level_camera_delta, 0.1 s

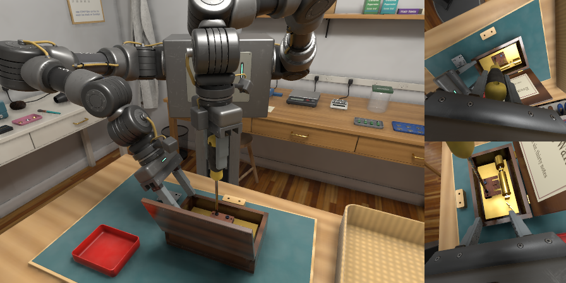R -72 406 478, 53 82 -21, -37 0 -93, 59. L 5 278 456, 1 100 0, 50 0 -87, 33. Camera 488, 0 47 88, 100 1 0

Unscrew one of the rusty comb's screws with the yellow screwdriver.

R500504500500500501501 L501502498499439500468
